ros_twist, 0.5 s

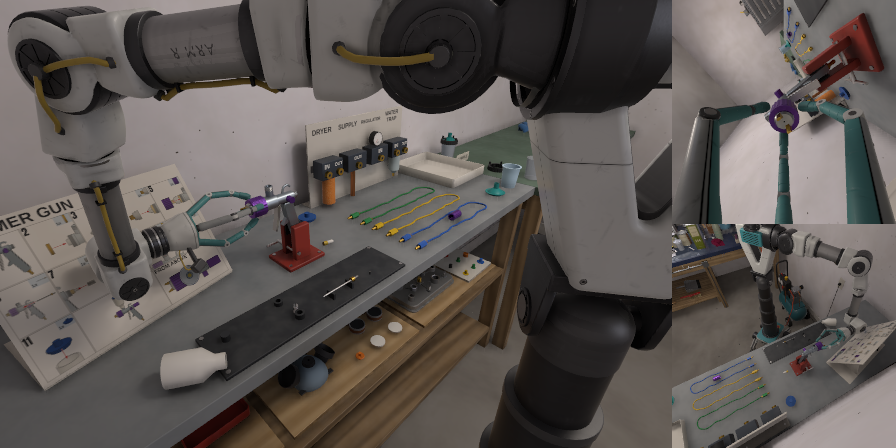R -301 -578 185, -83 56 0, -51 -76 -40, 49, tips 0 -31 199, 27 16 200, -27 15 199. Base. Camera 387 -222 530, -86 -20 -46, -22 98 -2

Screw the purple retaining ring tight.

twist: {linear: {x: 0.000, y: -0.001, z: 0.001}, angular: {x: 1.60, y: -1.10, z: 0.01}}
gripper: {position: 0.050}
thumb: {thumb_x: 0.000, thumb_y: 0.000, thumb_z: 0.000}
index: {index_x: 0.000, index_y: 0.000, index_z: 0.000}
middle: {middle_x: 0.000, middle_y: 0.000, middle_z: 0.000}
cmd_vel: {linear: {x: 0.000, y: 0.000}, angular: {z: 0.000}}
